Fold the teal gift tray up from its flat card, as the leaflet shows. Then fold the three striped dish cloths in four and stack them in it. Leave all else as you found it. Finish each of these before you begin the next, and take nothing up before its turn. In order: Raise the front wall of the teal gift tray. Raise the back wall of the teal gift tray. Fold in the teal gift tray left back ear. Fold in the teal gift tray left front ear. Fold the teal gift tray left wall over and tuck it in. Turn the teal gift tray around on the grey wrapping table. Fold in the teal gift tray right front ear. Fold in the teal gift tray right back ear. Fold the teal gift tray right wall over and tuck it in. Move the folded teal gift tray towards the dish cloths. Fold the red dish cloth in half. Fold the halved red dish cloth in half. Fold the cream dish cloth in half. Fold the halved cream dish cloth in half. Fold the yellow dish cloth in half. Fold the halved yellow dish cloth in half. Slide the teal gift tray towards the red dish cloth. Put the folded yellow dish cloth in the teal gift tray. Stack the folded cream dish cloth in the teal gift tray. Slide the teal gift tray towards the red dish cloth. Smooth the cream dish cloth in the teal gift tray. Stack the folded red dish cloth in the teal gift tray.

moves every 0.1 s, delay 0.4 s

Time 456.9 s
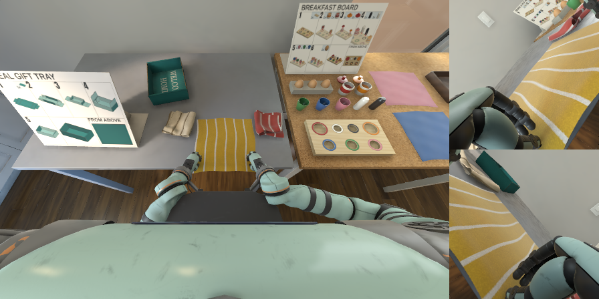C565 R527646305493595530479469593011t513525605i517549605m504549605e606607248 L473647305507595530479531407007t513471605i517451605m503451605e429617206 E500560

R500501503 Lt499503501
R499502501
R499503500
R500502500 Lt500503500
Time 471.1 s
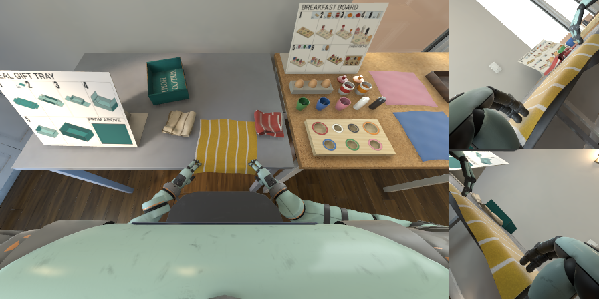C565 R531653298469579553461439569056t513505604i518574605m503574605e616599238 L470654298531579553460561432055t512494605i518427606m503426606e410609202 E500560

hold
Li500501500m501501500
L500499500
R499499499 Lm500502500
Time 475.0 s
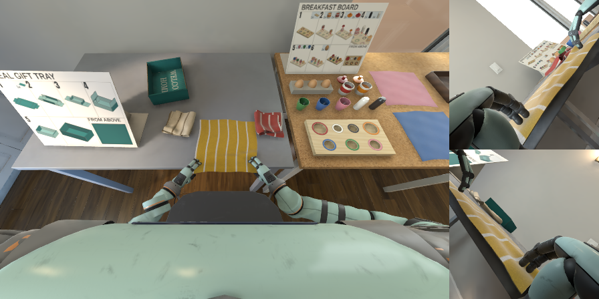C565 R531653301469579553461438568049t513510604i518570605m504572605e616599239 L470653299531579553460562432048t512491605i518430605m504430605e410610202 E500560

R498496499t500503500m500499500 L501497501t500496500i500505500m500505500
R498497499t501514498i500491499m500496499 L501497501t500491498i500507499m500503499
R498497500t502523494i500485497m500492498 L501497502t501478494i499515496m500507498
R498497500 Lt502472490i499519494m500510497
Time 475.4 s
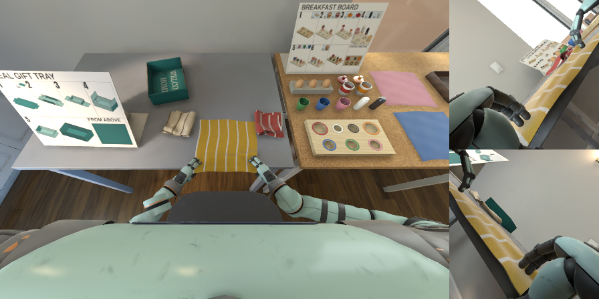C565 R531653302470579553461439568042t513513604i518567605m504568605e616599240 L471652300531579553461562432039t513486605i518435605m504434605e410610203 E500560

Rt500509498i500492499m500494500 Lt501483495i500512497m500507499
R500499501t499501501i500498501m500498501 Lt500494499i500505499m500503500
Rt498497502i500500501 Lt498502502i500501501m500499502
Rt498498501i500499500m500499500 Lt498505502i500500501
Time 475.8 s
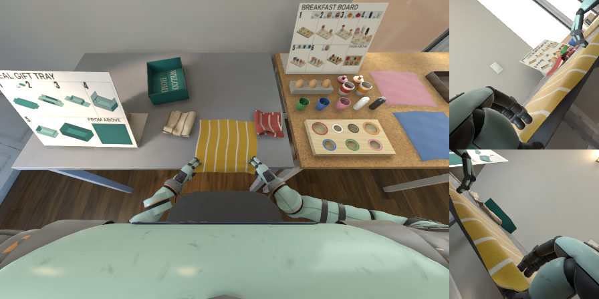C565 R530652301470579553461439568024t514524603i518559604m504563604e616599240 L471651301531579553461562432021t513476603i518443604m504440604e410610203 E500560

Rt498498501 Lt498504502m500500501
Ri500499500m500499500 Lt498503501m500501500
Rt499498501 Lt499503501
Li500500501
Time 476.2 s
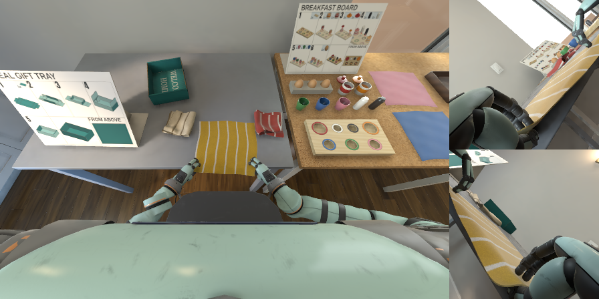C564 R530651302469579553461439568016t515528603i518555605m504557605e616599240 L471651301531579554461562432007t515467602i517449604m504446604e410610204 E500560

Rt499498500 Lt499503501
Rt499501500i500498500m500499500 L499500501t499500500i500501500
R500499499t500505499i500496500m500498500 L499499500t500494499i500505499m500503500
R500497498 L499497499t501492498i500506498
R500495497m500498500 L499496498m500503499
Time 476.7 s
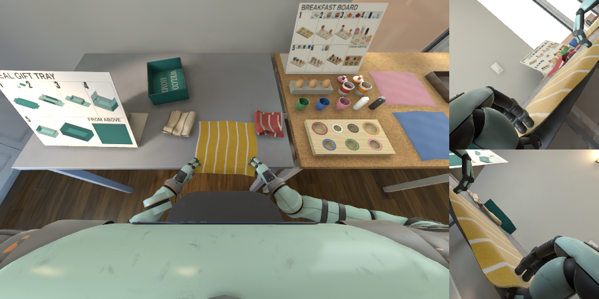C564 R530651301469579553461438568018t514525604i518555605m504557605e616599240 L471651301531579554461562432013t513472604i518447605m504446605e410610203 E500560

R500495496t500503499i499496499m500498500 L499495498500501500500t500498499i500503499
R500496496t500504499i499497499m500497500 L499496498m500501500
R500496497t500504499i500497499 L500497498t499500500
R499496498t500505499i500497499m500498499 L500497498t500499500i500501500m500501500
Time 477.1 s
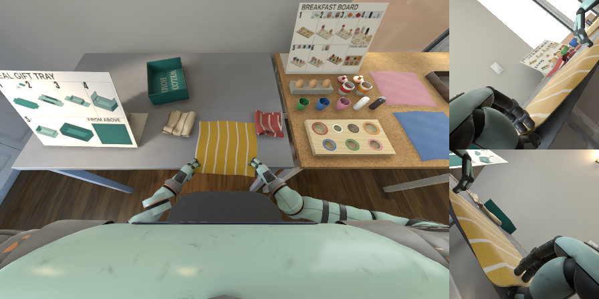C565 R530650300470579553461439569012t514529603i518552605m504555605e616599239 L471650300531579553461562432005t514468603i518451604m504448604e410610202 E500560

Rt499498502i500499501m500497501e501498503 L500497499t500497500i500502500
Rt499498502m500496501 Lt500496499i500503499m500502499
Rt499498502i500499501 Lt500495499i500504499m500502500
Rt500506498i500496499m500498499 Lt500494498i499505499m500503500
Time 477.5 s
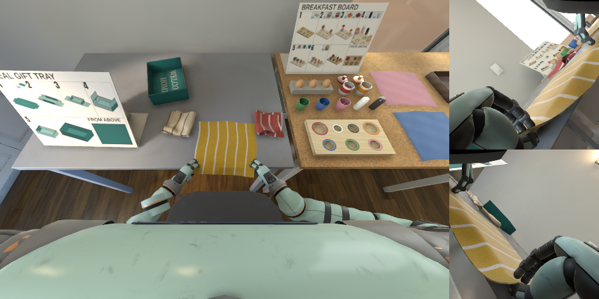C565 R530649299470579553461439568006t514532602i517549604m504552605e617598238 L471649299531579553460562432004t513467602i518452604m504449604e409609202 E500560

Rt499500500i501500500m500498500 Lt500494498i499505499
Rt500506498i500497499m500497499 Lt501493497i499506498m500503499
Rt502514495i499492497m500494498 Lt501492497i500507498m500503499
Rt503520491i499487494m500493496
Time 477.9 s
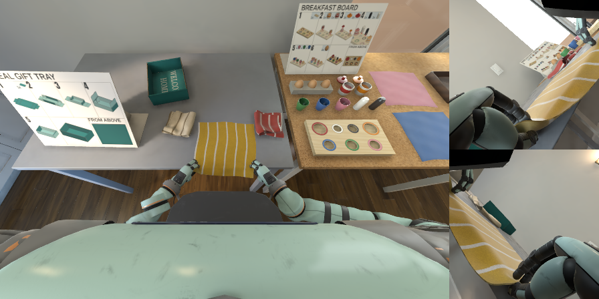C565 R530649299470579553461439569005t513531604i517548605m504549606e617598239 L471649299531579553460562432000t514465602i518453604m504451604e409609202 E500560

Rt502517493i499489496m500494497 Li500506498
Rt502514495i500491497m500495498
Rt502511495i500493497m500496498 Lt501493498
Rt502509497i500494498 Lt500494498i500505498m500501500
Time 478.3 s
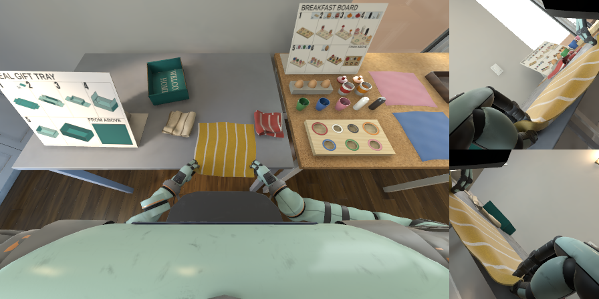C564 R530649299470579553461439568000t512535603i517546604m503547605e617598239 L471649299531579553460562432000t513465602i518455604m504454604e409609202 E500560

Rt501506498i500496499m500497499 Li500504498
Rt501505498
Rt501503499i500497499 Lt500495499i499504499
Rm501498499 Lt500496499
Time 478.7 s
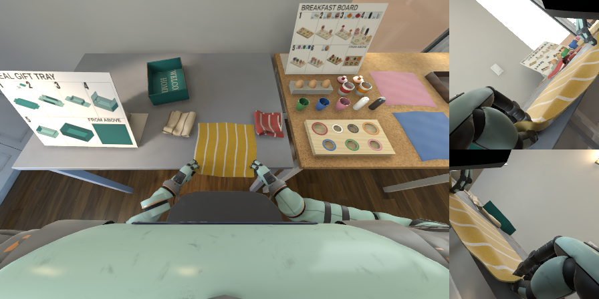C564 R530649299470579553461439568000t513535603i518546605m503547605e617598239 L471649299531579553460562432000t513465603i518455604m504454604e409609202 E500560

R499499498t500502499i499499499m501500499 L500499499t500498499i499502499m500499500
R498499496t500497500i499502500m500503500 L499498497t500504501i500498500m500497501
R497499495t500493500i500505500m500505500 L499498496t500508501i500494500m500494501
R497499495t500495501i500503501m500502501 L499499496t500507502i500496501m500497501
R498499495t500496501m500501501 L499499496
R498499495 L499498496
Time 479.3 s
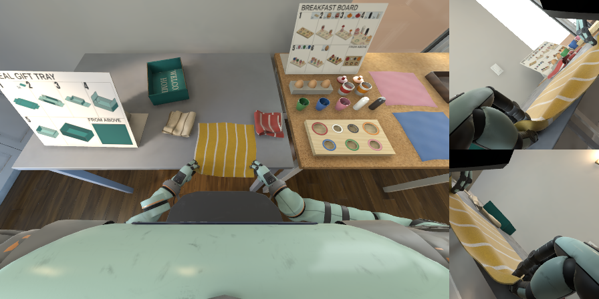C565 R530649299470579553461439568000t513534604i518547605m504547605e617598239 L471649299531579553460562432000t513465603i517454605m504453604e409609202 E500560

R498499495 L499498497
R498498495 L499499497
R498498497
hold
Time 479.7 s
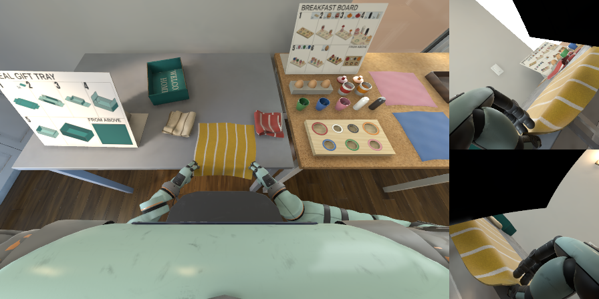C564 R529649296470579553461439568010t513528604i518551606m504550606e616599237 L471649297531579553460562432010t513472605i517449606m504449605e409608200 E500560

L500498500
Rt500505500i500494500m500494500 Lt500493500i500505500m500504500
Rt500506500i500493500 Li500506500m500505500
Rt500506500i500492499m500494499 Lt500493500i500506500m500505500
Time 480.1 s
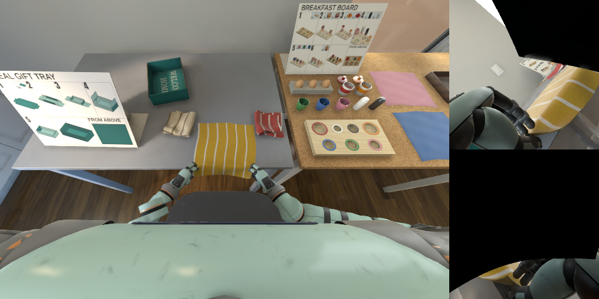C564 R528649295470579553461439568010t513528605i518550606m504550606e616599236 L470649296531579553460562432010t513472605i517449606m504449605e409607199 E500560

Rt500506500i500492498m500493499 Lt500493499i500507499m500505500
Rt500506500i500493498 Lt500492499i500507499m500505500
Rm500494499 Li500508498m500506500
Rt501515495i499491497m500495497 Lt500496499i500503499m500506499
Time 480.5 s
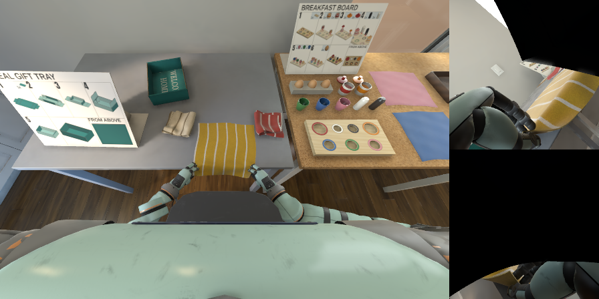C564 R528649295470579553461439568001t513532605i518546606m503546606e616599236 L470648296531579553460562432001t513467605i517453606m504453605e409607199 E500560

Rt503528488i498484492m501490494 Lt501484495i499511496m500506498
Rt505538479i496477487m502486491 Lt503471488i497520491m501509495
Rt505538479i497477487 Lt505461479i496527485m501512492
Lt505460478
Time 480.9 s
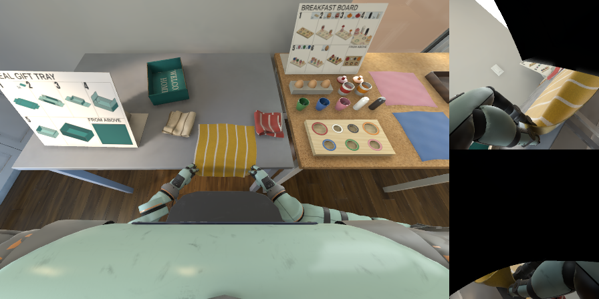C564 R528649295470579553461439568000t512531606i518542606m503543607e616599236 L470648296531579553460562432000t513467606i518455606m503457606e409607199 E500560

Rm502488493 Lt505460479
hold
hold
hold
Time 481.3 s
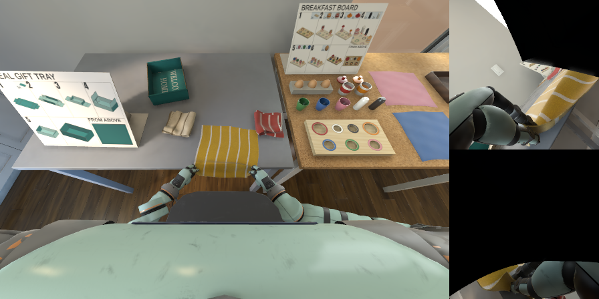C564 R528649295470579553461439568000t512536605i518540605m503541605e616599236 L470648296531579553460562432000t513466606i519456606m504460606e409607199 E500560

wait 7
R501497500499501500500 L499498497498498501500
R502495499497503499500 L498496494497497502500
R502495499496504498500 L498495493496497502500
R502495499496503498500 L498495492496496502500
R502494499496503498500 L497495492496496502500
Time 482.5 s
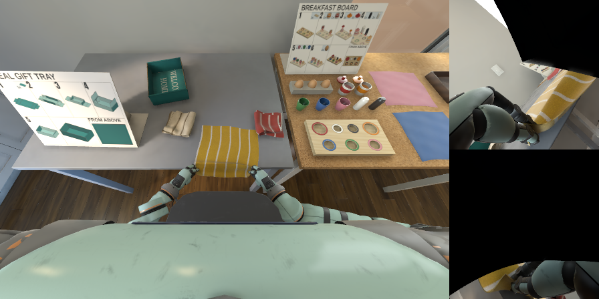C565 R528649295470579553461439569000t512536605i518541605m503541605e616599236 L470648295530580553461561431000t513465606i519455606m504460605e409607198 E500560

R502494500496504497500 L497495493496497503500
R502494500495504497500 L498495496495496503500t505462479
R502493500495504497500 L498494498494495503500
R502491500494505497500 L498493499494495503500
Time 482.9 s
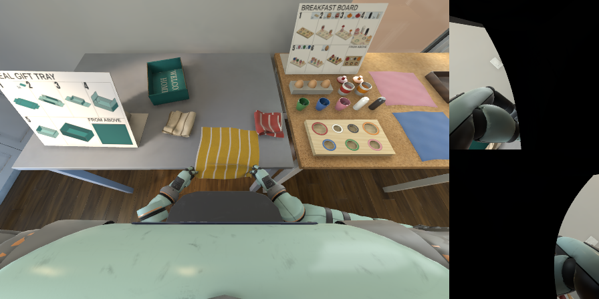C564 R529647294474583550462444574000t512536605i518541605m503541605e616599236 L470647292526583550463556426000t513464606i519455607m504461604e410606195 E500560

R502492500494505497500 L498493499494496503500
R502495500 L498495499
L498498500499499502500
R502498500500501499500
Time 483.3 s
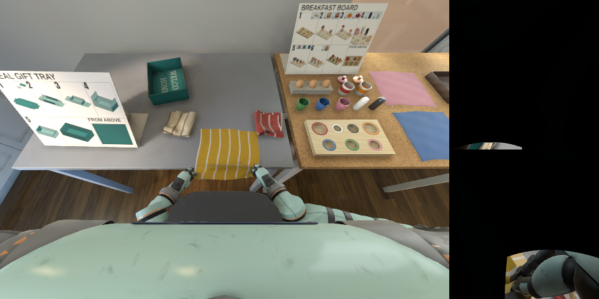C564 R529645294480587544465451580000t512537605i518541605m503541605e616599236 L469645290520587544465549420000t513464605i519454607m504461604e412605192 E500560

L498499500
hold
hold
hold
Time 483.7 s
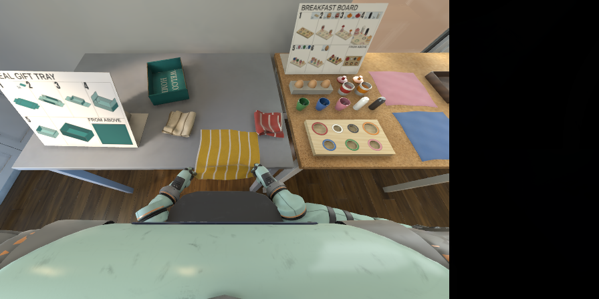C564 R529643293483589541466455583000t512537605i518541605m503541606e615600236 L469644290517590541466544417000t513463605i519454607m504461605e414606192 E500560

R502494503498501498500 L499494504497500501500
R501490504495501497500 L501489508495500502500
R501488505494501497500 L502487509494500503500
R501487505494501497500 L502487509494500503500
R501487505494501497500 L503487508494500503500
R500487505494500497500 L503487509494500503500
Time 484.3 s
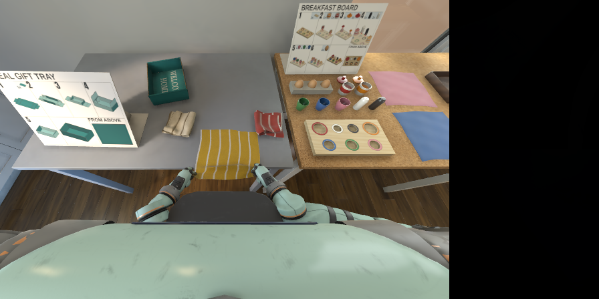C564 R529642294484591539466458584000t512537605i518541605m503541606e615600238 L470642291516591538466542416000t513463605i519454607m504461605e413607195 E500560

R501489508493500497500e498499519 L502488513493500504500
R502490513492500496500t506533481e497498523 L502490517492500504500
R502491515492500496500e496498523 L502491519492500504500
R501490515492501496500e495498523 L502491519492500504500
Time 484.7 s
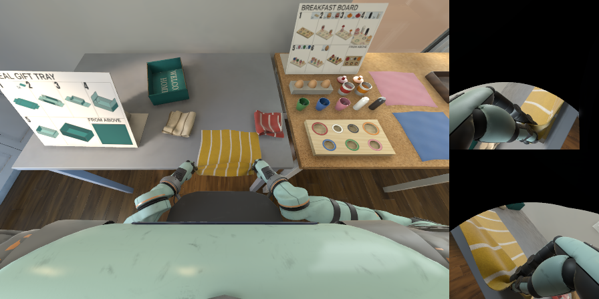C565 R529638295487594531465466588000t512537605i518541605m503541606e615600240 L471638294513594531465534413000t513463605i519454607m504461605e414611201 E500560

R502490515492501496500e495498524 L502490518491500504500
R502491514492500496500 L502491518491499504500
R502495515491500496500 L502495518492500504500e513508538
R502498517491500496500 L501498519492500504500e501503541
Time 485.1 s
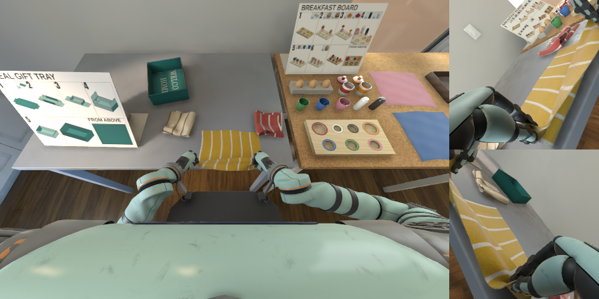C565 R530634300492598520464478591000t512537605i518541605m503541606e614600249 L472634300508598520463522410000t512463605i519454607m504461605e419617213 E500560

R501499518492500496500 L500500520492500504500e499500542
R501500518492501496500 L500500520491500504500e500498540
R501500517492501496500 L500500520491500504500e505497536
R501500516492500497500 L500500519492500504500e504496534
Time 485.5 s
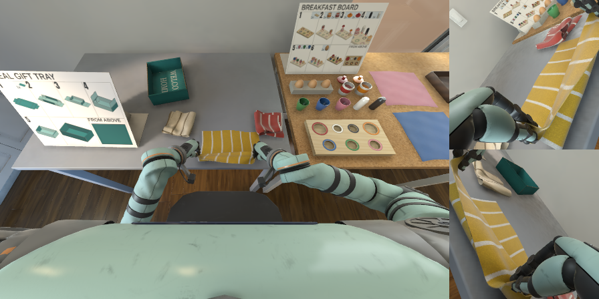C565 R530631305497600508463492593000t511538605i518541605m503541606e611598259 L473631308503600507462508408000t512463605i519454607m504461605e427622228 E500560

R501503516492500497500 L500503517493500503500e499494531
R501505515493501497500 L499505516493499503500e500494526
R501506515493500497500 L499506516493499503500e504494523
R501507515493500496500t506532481 L499507516493500503500e500493524
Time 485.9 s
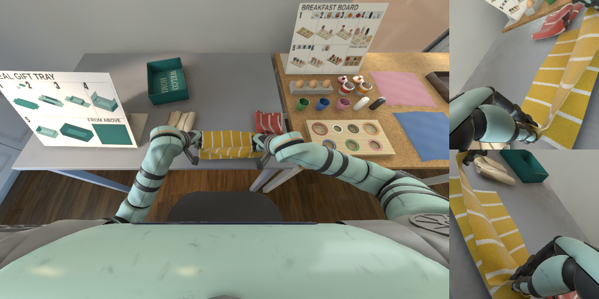C565 R531632313503600493463508593000t511538604i518541605m503541606e608595271 L474632317497600492462492408000t512463605i519454607m504461605e428621249 E500560

R501507514493501496500 L499507515494500503500e494490526
R501507514494501497500 L499507515494500503500e497491523
R501506512495500498500 L498507513495500503500
R501506510496500498500 L498507510496500502500
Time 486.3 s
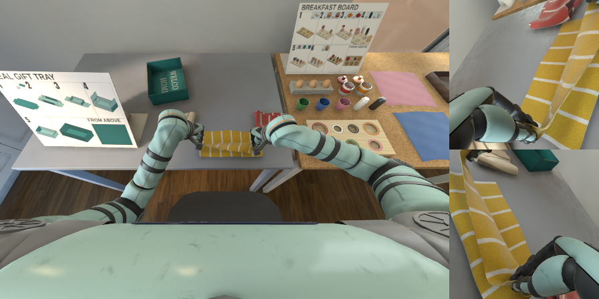C565 R531635319507598483463518591000t511538604i518541605m503541606e605594276 L474635323493598483463481409000t512462605i519454607m504461605e429619257 E500560

R501507508496500497500 L499506509496500502500
R501507508496500497500 L499506509496500502500
R501507509496501498500 L498507509496500502500
R501506508497501498500 L498507508496499502500
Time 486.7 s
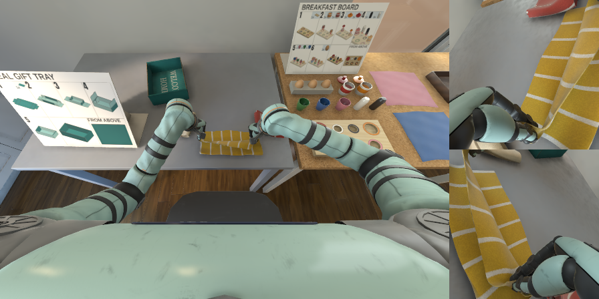C565 R531638325511596473464529589000t511538604i518541605m503542606e601593281 L474638329489596473464471411000t512462605i519454607m504461605e428616266 E500560

R501503504 L498503505
R502501501500500499500 L498500501500500501500
hold
hold
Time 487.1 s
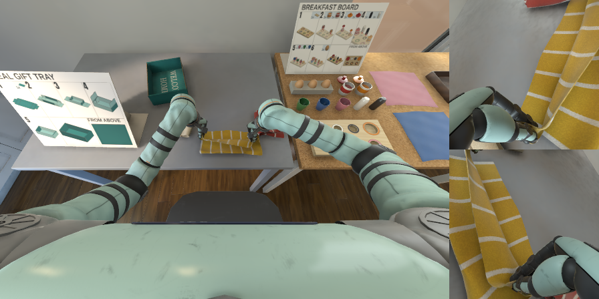C565 R531642328513593467465536587000t511538604i518541605m503542606e597593284 L474642333487593467464464414000t512462605i519454607m504461605e430614271 E500560

R502495500501506499500 L498496500501495500500
R503491501501512499500 L499493501502491500500e497498502
R503489501502513500500 L499492500502490500500e492496504
R503488501502513500500 L499492499502489500500e496498503
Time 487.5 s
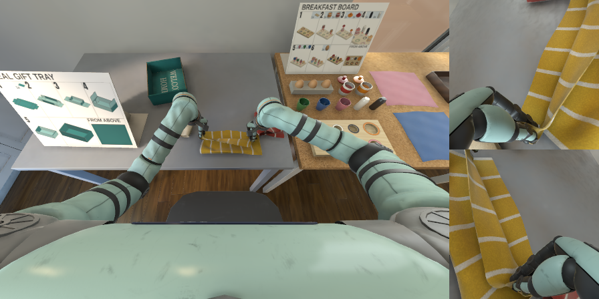C565 R531643330514593465465537586000t511538604i518541605m503542606e596593285 L474643334486593465465462414000t512462605i519454607m504460605e431613272 E500560

R503489500501514499500 L499492499502489500500
R503489501501514499500 L499492499502489500500
R502491504501513500500 L499493500501490501500e503499502
R502493507501512500500 L499494502500492501500e499496506
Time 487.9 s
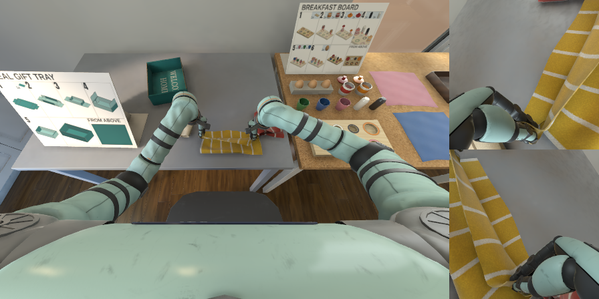C565 R531640330509593465477536590000t511538604i518541605m503542606e597592285 L475641335490593465474464410000t512462605i519454607m504460605e430613273 E500560

R503495508501512499500 L498495503500492500500e498496507
R503495508500512499500 L498495503500492500500e498497505
R502495508500512499500 L498495502500493501500e501498504
R502495507501511499500 L498495502500493501500
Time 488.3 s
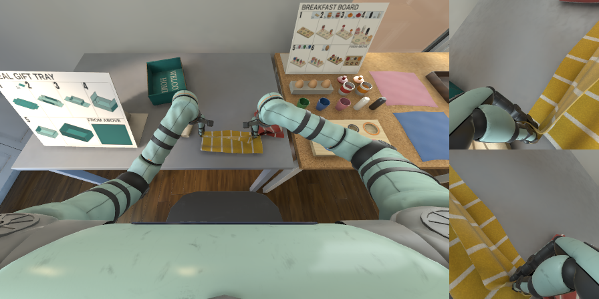C565 R532636331502594465495535594000t511538604i518541605m503541606e597591286 L475638335496594466489466407000t512462605i519454607m504460605e431613273 E500560

R502496504501507499500 L498496501501495500500
L499498500
hold
R501499499500500500500
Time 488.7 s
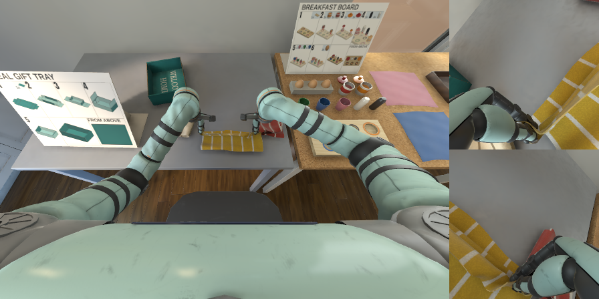C565 R532634335496594465512535593000t511538604i518541605m503541606e595590288 L475636336499594466499466406000t512462605i519454607m504460605e431612275 E500560

hold
hold
hold
hold
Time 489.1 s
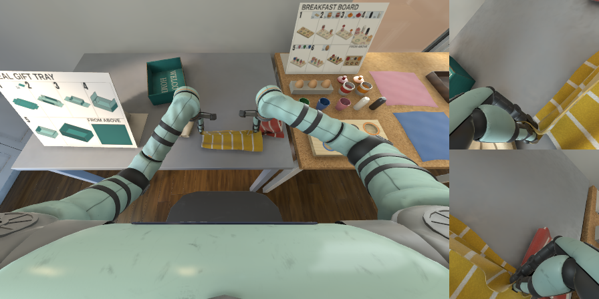C565 R533634336495594466517534592000t511538604i518540605m503542606e595589289 L475636337501594466503466406000t512462605i519454607m504460605e432612275 E500560

R500494492504497499500 L499493492504501501500
R499489484508493499500 L499487484507502501500
R499488481509492499500 L499485481508503500500
R499488481509492499500 L500486481509503500500
R499488481509491499500 L500486481509503500500
